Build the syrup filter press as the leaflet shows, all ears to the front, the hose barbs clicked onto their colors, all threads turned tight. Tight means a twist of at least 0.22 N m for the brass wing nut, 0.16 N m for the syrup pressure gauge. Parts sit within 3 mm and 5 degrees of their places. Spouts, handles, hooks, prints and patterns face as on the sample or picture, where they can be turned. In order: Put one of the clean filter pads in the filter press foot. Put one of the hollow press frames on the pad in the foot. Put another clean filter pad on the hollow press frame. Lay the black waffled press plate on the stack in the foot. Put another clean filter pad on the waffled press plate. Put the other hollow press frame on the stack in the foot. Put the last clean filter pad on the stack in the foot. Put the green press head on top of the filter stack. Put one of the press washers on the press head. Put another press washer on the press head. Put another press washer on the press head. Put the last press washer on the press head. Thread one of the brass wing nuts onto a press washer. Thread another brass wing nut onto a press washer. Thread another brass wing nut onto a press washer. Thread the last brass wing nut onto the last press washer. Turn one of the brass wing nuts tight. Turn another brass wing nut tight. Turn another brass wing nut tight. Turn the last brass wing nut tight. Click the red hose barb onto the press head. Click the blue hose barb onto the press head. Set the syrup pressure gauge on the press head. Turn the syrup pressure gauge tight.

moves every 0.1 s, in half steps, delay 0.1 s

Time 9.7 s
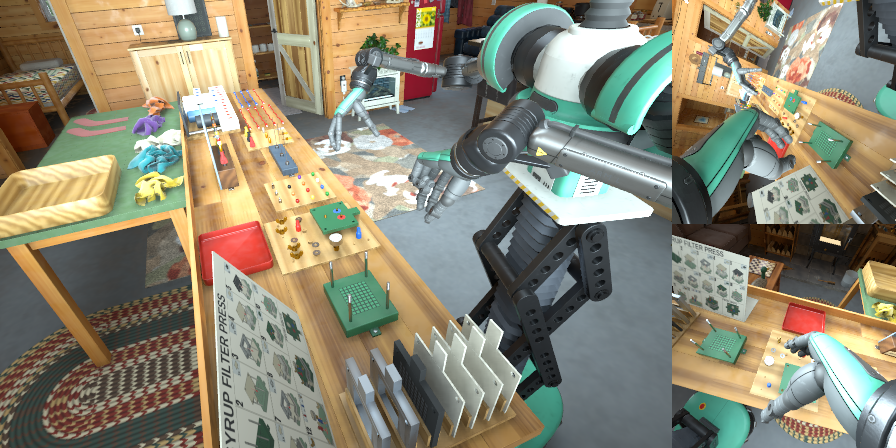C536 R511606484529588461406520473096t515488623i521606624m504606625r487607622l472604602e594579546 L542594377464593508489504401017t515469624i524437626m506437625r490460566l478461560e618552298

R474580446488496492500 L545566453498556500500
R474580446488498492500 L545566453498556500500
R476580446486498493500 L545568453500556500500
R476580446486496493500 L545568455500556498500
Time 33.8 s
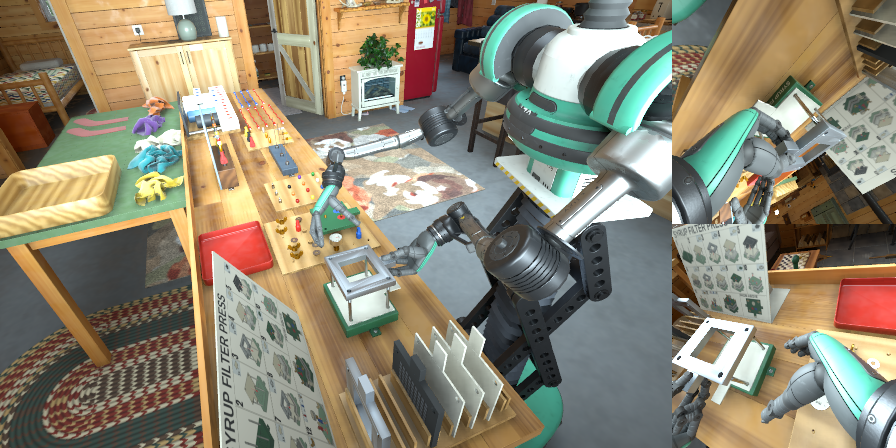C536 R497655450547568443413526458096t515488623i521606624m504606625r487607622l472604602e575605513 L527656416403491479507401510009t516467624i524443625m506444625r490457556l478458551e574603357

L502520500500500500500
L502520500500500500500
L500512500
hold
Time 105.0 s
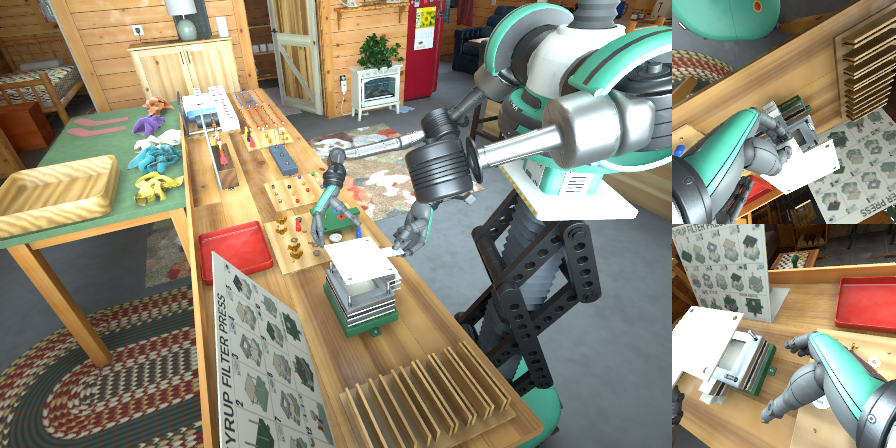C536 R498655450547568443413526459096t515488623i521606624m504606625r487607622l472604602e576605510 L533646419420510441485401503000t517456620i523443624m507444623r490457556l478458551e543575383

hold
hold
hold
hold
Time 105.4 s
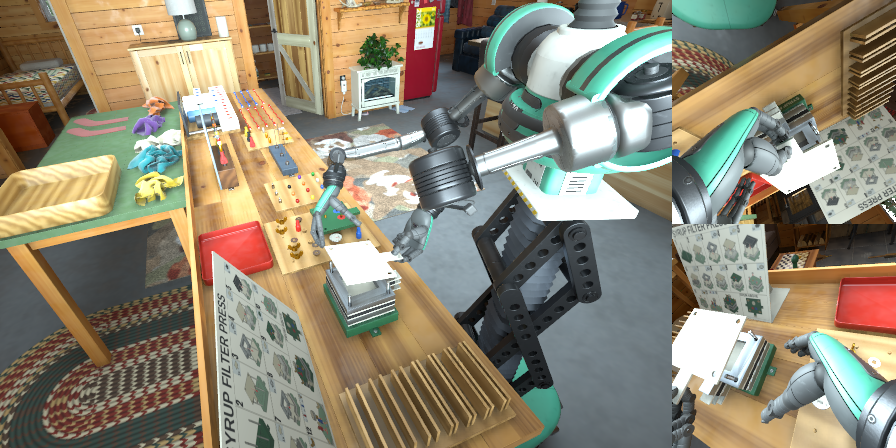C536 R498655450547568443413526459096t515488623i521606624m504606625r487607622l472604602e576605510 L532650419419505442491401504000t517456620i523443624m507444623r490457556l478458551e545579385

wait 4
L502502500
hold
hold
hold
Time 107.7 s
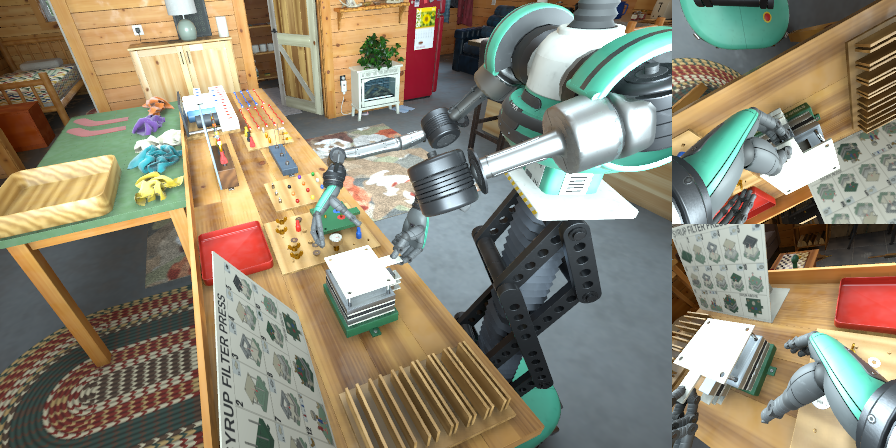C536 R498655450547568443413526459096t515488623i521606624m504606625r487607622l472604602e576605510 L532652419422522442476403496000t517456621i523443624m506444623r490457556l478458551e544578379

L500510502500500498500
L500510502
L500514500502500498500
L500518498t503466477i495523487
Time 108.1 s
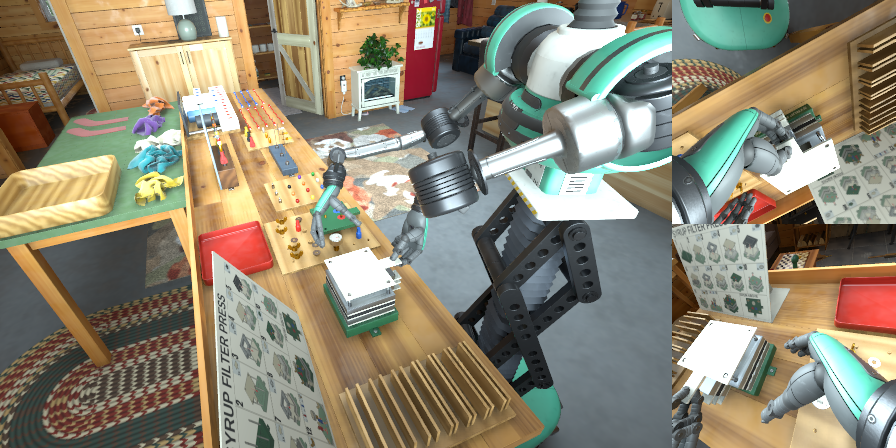C536 R498655450547568443413526459096t515488623i521606624m504606625r487607622l472604602e576605510 L532655419422522442475403496000t517456621i523443624m506444623r490457556l478458551e544579380

L500512498
hold
hold
hold
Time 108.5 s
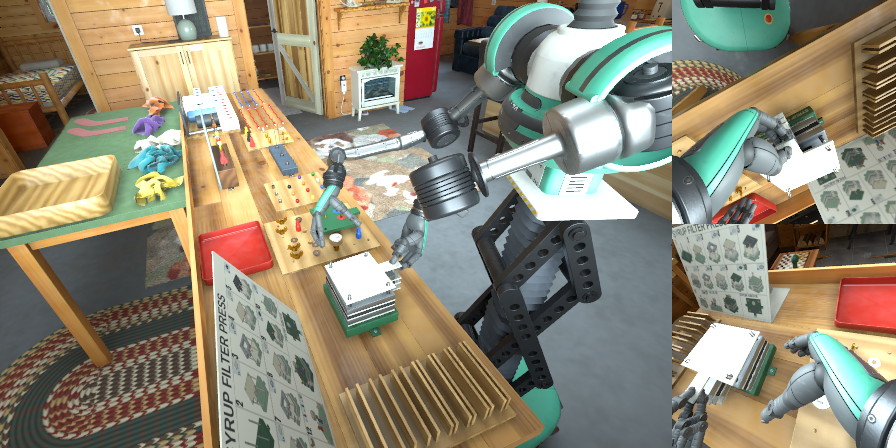C536 R498655450547568443413526459096t515488623i521606624m504606625r487607622l472604602e576605510 L532657419422523442475403496000t517456621i525444624m506444623r490457556l478458551e544580380

hold
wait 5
L500498502
hold
hold
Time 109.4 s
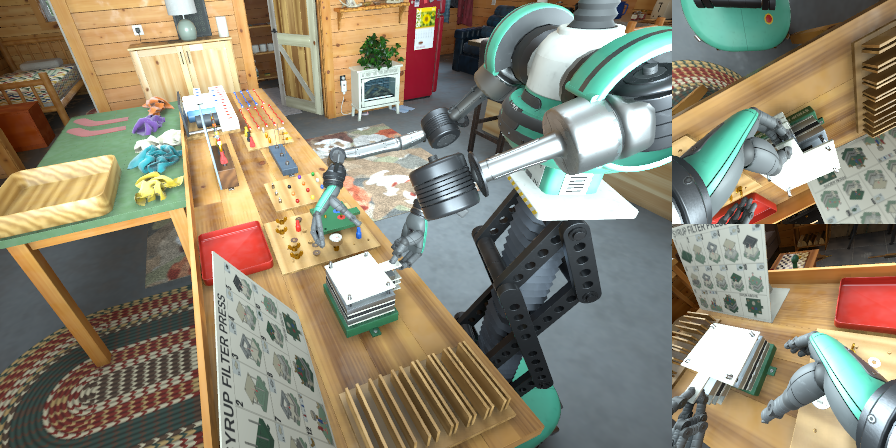C536 R498655450547568443413526459096t515488623i521606624m504606625r487607622l472604602e576605510 L532657419422523442475403495000t517456621i525444624m506444623r490457556l478458551e544580380

hold
L502498500501500496500t501481491i497512495m499510495
L502498500504500491500t501500500i500501500m500501500
L500498500506500489500t500501500i500499500m500499500
L500496500506500489500t500501500i500499500m500498500
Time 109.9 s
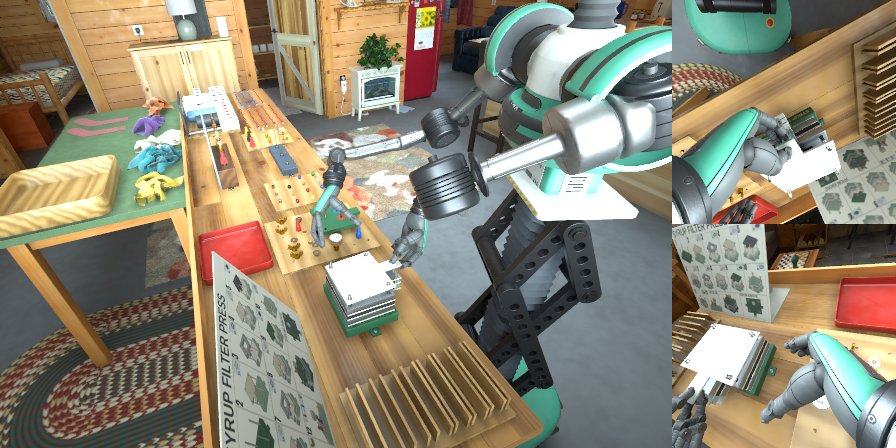C536 R498655450547568443413526459096t515488623i521606624m504606625r487607622l472604602e576605510 L532657419423528442470405494000t517458621i525443624m506444624r490457556l478458551e544579378

L500498498508500490500t499501499i500499499m500498499
L502500498512498491500t499502499i500498499m500497499
L502500498520496489500t498513501i500490500m500491501r500502503l500501503
L501498496526494488500t498518503i499485501m500489502r500503504
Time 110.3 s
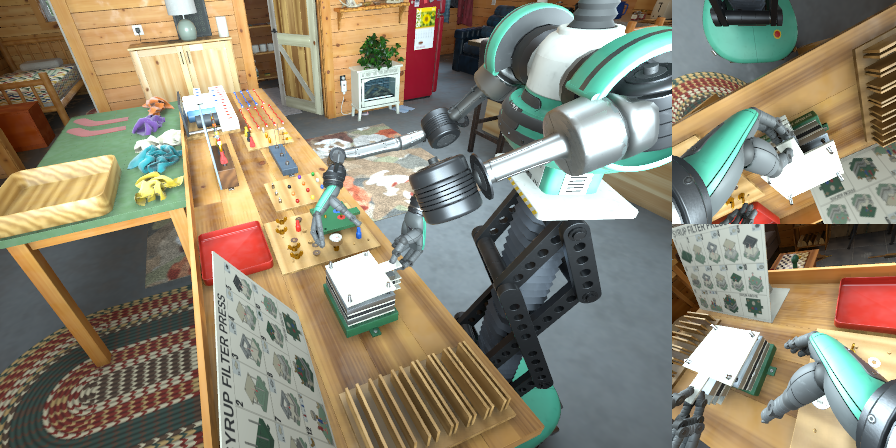C536 R498655450547568443413526459096t515488623i521606624m504606625r487607622l472604602e576605510 L532657419426538444463408486005t517460621i525440624m506440623r490457556l478458551e543578372

L505498495528494486500t499514503i499489501r500502507l501502506
L510498498525496482500i499496501m501495501l500501503
L515500501523498476500t500502501i500501501r500500504l500500503
L517500502521498473500l500500502
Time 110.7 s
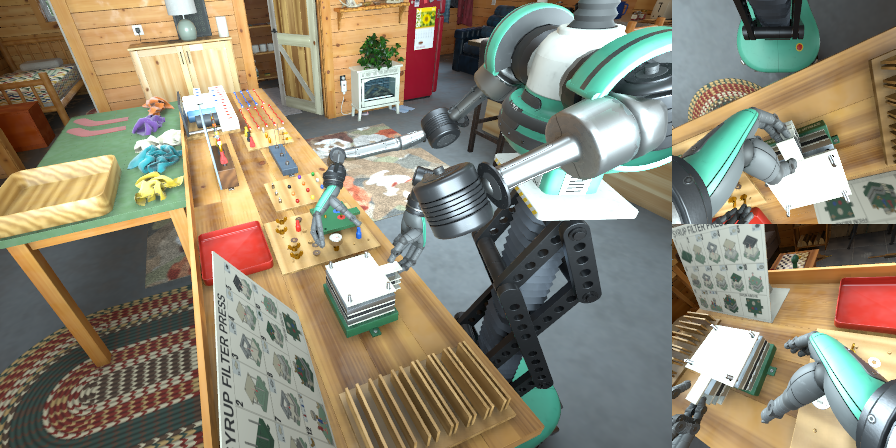C536 R498655450547568443413526459096t515488623i521606624m504606625r487607622l472604602e576605510 L534657419434557451453418467033t515476624i524427625m506430625r490460563l478460556e544576361

L513508501522500469500t500501500r500500502
L508512500524500468500
L513498503519500475500l501500501
L519478510513500483500
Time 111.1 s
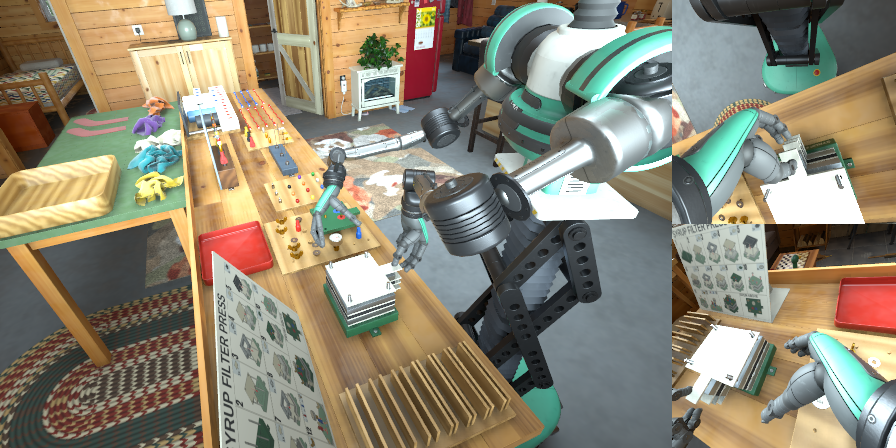C536 R498655450547568443413526459096t515488623i521606624m504606625r487607622l472604602e576605510 L538659420450578462437437454033t515477624i524429626m507429625r490460565l478460558e547577352

L521466514506500490500e495484495
L519464512l500501501
L512478510
L505492503
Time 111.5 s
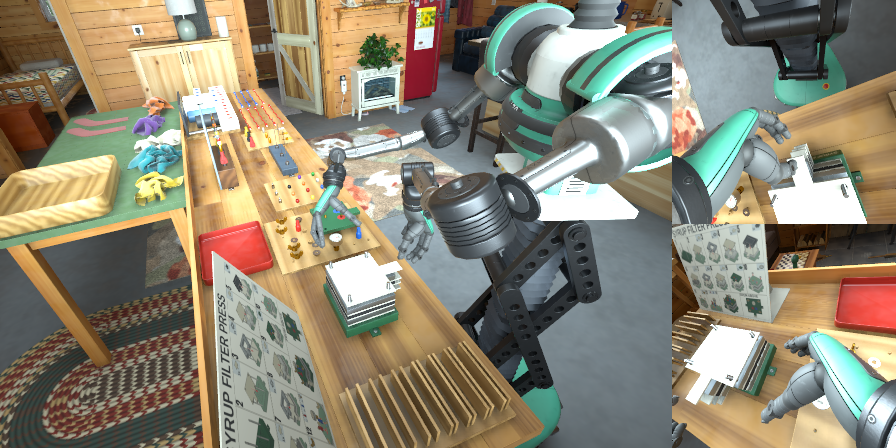C536 R498655450547568443413526459096t515488623i521606624m504606625r487607622l472604602e576605510 L542653423454582466434443452034t515477624i524429626m507429625r490460566l478461559e546574352

hold
hold
hold
hold
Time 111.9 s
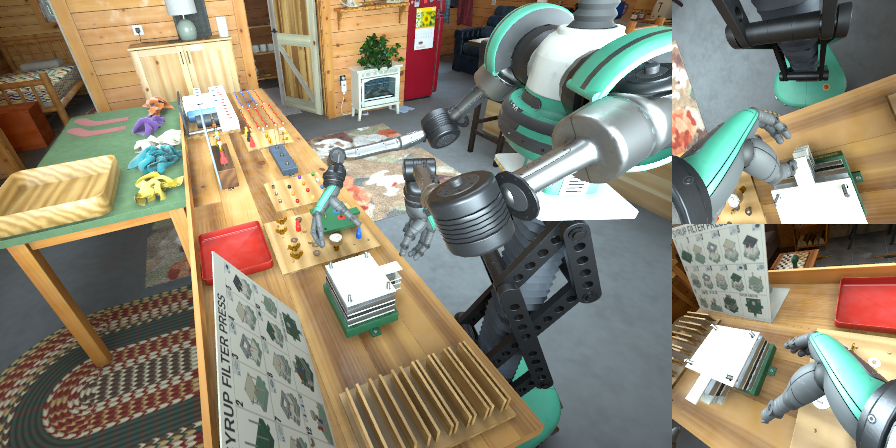C536 R498655450547568443413526459096t515488623i521606624m504606625r487607622l472604602e576605510 L542653423454582465434443452034t515477624i524429626m507429625r490460566l478461559e546574352

L486492481503506495500t500498500i499504500m500503500
L470484457508512488500t500492500i499510500m500508500
L457476434510516481500t500489500i500513500m500512500
L449472419509520477500t500489500i500507499m500511500
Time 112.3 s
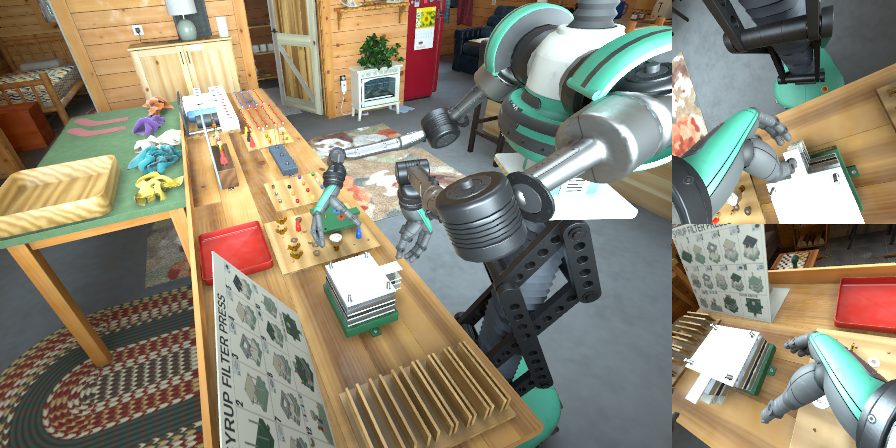C536 R498655450547568443413526459096t515488623i521606624m504606625r487607622l472604602e576605510 L537650415459587473426451455019t515471624i524438626m507437625r490460566l478461559e549570342

L444470414511522477500t500494500i500506499m500505500
L442470414511524477500i500503500m500503500
L443470416511524477500t500501500i500499500
L445476420511522477500t501489496i499505498m499507497r500500499l501500499
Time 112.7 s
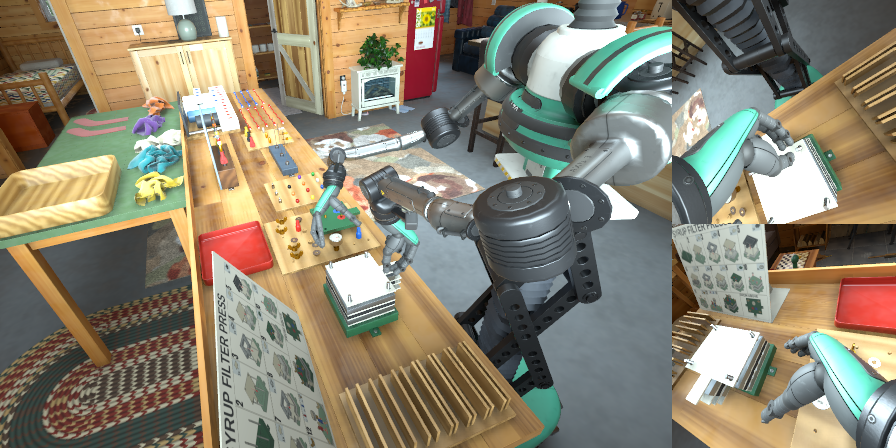C536 R498655450547568443413526459096t515488623i521606624m504606625r487607622l472604602e576605510 L525643397471595487412468465008t515465624i524443625m507443625r490460566l478461559e555565330

L455500436508518482500t500499500i500501500m500501500r500500501l501500500
L470526455505512487500t501493498i499504499m499503498r500500499
L485546479501508494500t502483493i498509497m499508496r500500498l500499498e493512514
L495554495t504470484i497515493m499514492r500500497l501500497
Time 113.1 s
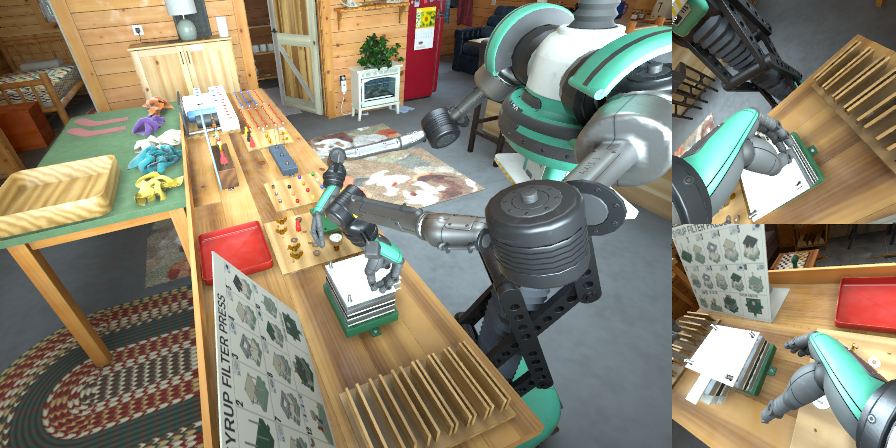C536 R498655450547568443413526459096t515488623i521606624m504606625r487607622l472604602e576605510 L519648387480598495406480472000t516456622i523447624m506448623r490460565l479461559e555566330

L498556500t503477489i498512495m499510495r500500497l501500497
L500552502500500500500t499509503i501497501m501494503r500500502l500500502
L499534504t499511504i501496502m501492504r500500502
L496516509r500500502
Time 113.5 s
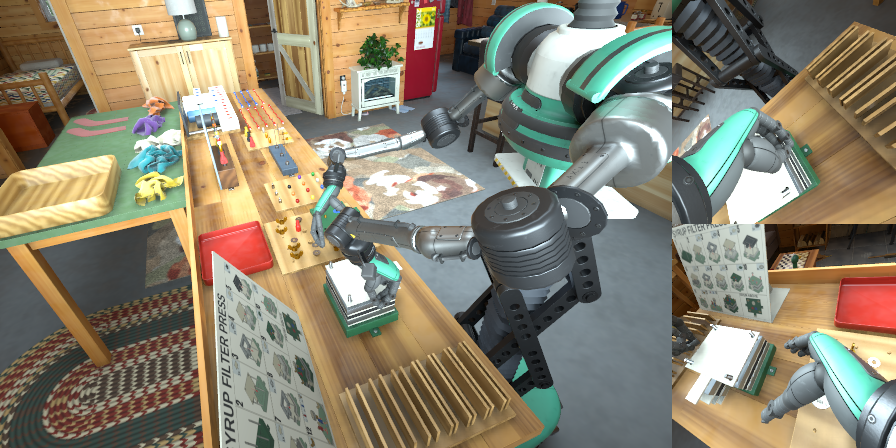C536 R498655450547568443413526459096t515488623i521606624m504606625r487607622l472604602e576605510 L518658387481598494406480473000t516458622i524445625m505447624r490460565l479461558e554571333

L498504509r500500501l500500501
L498500509
L497498507i500501499
L499498504
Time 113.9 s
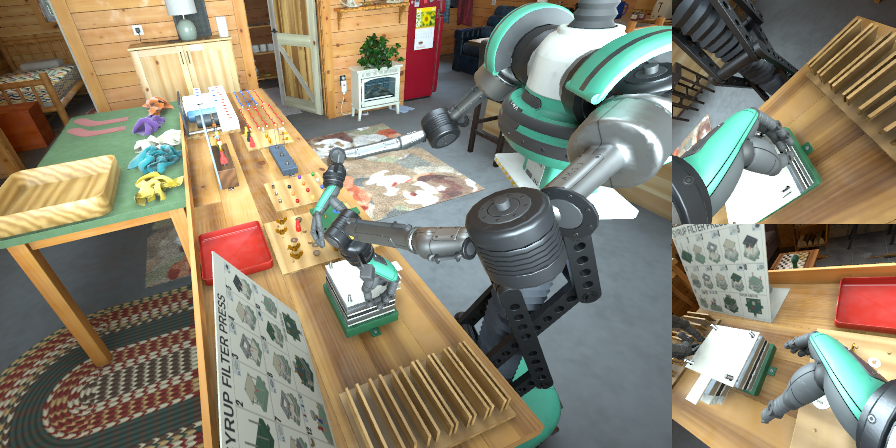C536 R498655450547568443413526459096t515488623i521606624m504606625r487607622l472604602e576605510 L517659389480598494406480473005t515463624i524443626m506444625r490460566l478461559e554572335

L502500498
L503498493
L506486489
L506468489t500499500
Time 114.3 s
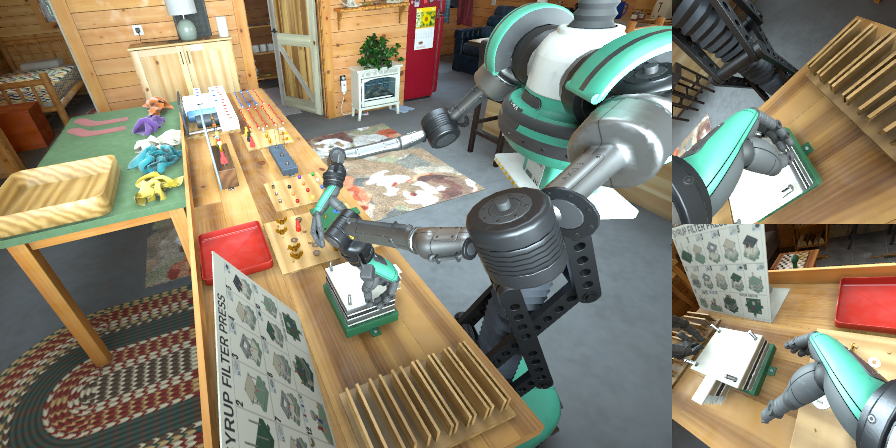C536 R498655450547568443413526459096t515488623i521606624m504606625r487607622l472604602e576605510 L518658388480598494406479473005t515463624i524444625m506444625r490460566l478461559e554571333

L504444491
L501424496e502464481
L500426498
L500444500
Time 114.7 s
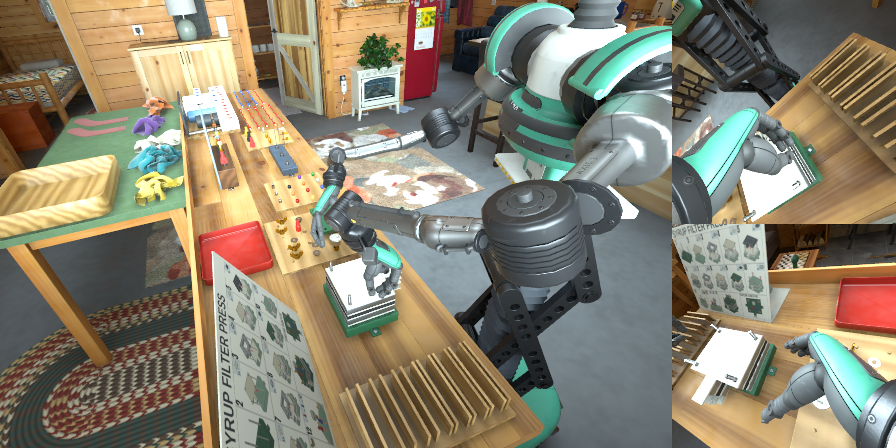C536 R498655450547568443413526459096t515488623i521606624m504606625r487607622l472604602e576605510 L518644386480598495406479473004t515462624i524444625m506444625r490460566l478461559e556564329

L500470500
hold
hold
hold
hold
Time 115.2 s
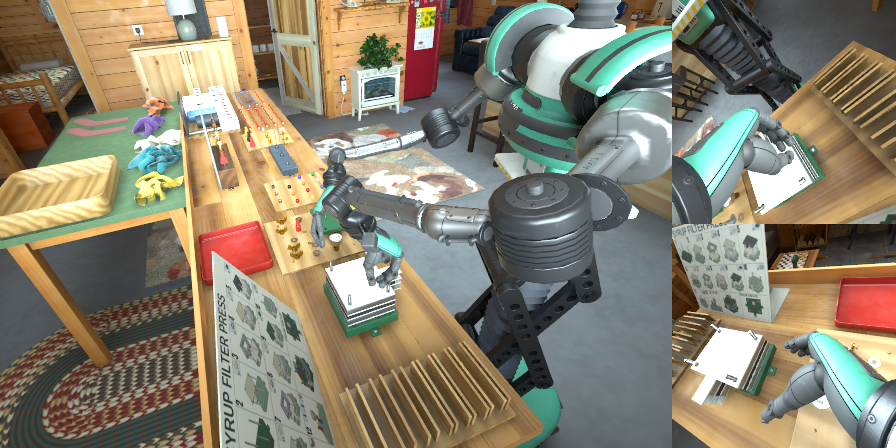C536 R498655450547568443413526459096t515488623i521606624m504606625r487607622l472604602e576605510 L518640386480598495406480473004t515462624i524444625m506444625r490460566l478461559e556563328

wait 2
L515500523497494507500t500507500i500494500m500494500
L533500548493486514500t500512500i500488500m500488500
L548500569490482519500t500514500i500486500m500487500
L557502584489478523500e481500525
